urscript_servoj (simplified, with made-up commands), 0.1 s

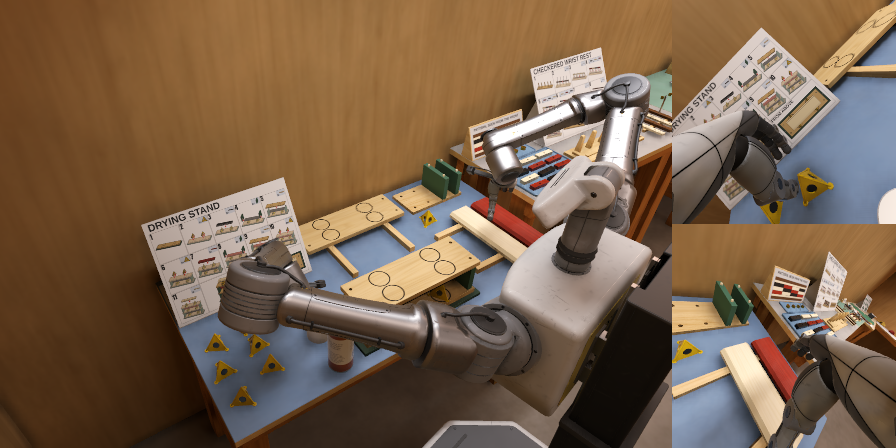R joints 117 93 -124 132 -109 88 -49, 422 -420 172, 1 1 -100, 29 -96 -1, 104, tips 6 -34 118, 25 136 118, 6 136 119, -11 137 114. L joints 97 67 -114 105 -138 30 -106, 662 249 84, 20 4 -98, -92 34 -17, 39, tips 14 -23 134, 26 -78 136, 6 -79 135, -10 -43 71. Torso joints 593. Base. Camera -141 785 1085, 57 -54 -62, -70 -72 -1
right: servoj([2.0405, 1.6161, -2.1614, 2.2968, -1.9079, 1.5418, -0.8508])
right: rq_move(0)
right: set_thumb([0.006, -0.034, 0.118])
right: set_index([0.025, 0.136, 0.118])
right: set_middle([0.006, 0.136, 0.119])
right: set_ring([-0.011, 0.137, 0.114])
left: servoj([1.7014, 1.1696, -1.9863, 1.8371, -2.4099, 0.5187, -1.8545])
left: rq_move(159)
left: set_thumb([0.014, -0.023, 0.134])
left: set_index([0.026, -0.078, 0.136])
left: set_middle([0.006, -0.079, 0.135])
left: set_ring([-0.010, -0.043, 0.071])
set_torso([0.593])
set_base([0.000, 0.000, 0.0000])

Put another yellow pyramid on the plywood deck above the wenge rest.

right: servoj([1.9805, 1.7341, -2.1419, 2.1662, -1.9257, 1.5868, -0.9194])
right: set_thumb([0.006, -0.034, 0.119])
right: set_middle([0.007, 0.137, 0.118])
right: set_ring([-0.011, 0.137, 0.115])
left: servoj([1.7013, 1.1689, -1.9869, 1.8357, -2.4093, 0.5183, -1.8549])
left: rq_move(158)
left: set_ring([-0.011, -0.044, 0.071])
set_base([0.000, 0.000, 0.0004])
